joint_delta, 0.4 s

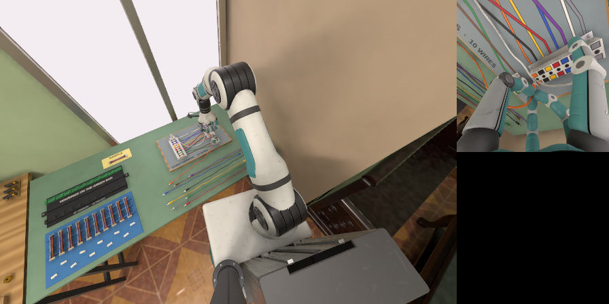R joints -9 49 84 -2 55 83, 634 89 73, -14 -5 -99, 30 -95 0, 3, tips 0 -9 133, 90 -29 145, 6 7 133, -7 8 133, -89 -29 145. Torso joints 701. Base. Camera 9 167 832, 50 -16 -85, -29 -96 0

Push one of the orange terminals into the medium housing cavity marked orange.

R504497505500497497497t500507494i500500500m495495495r505494495l500500500 B500500500
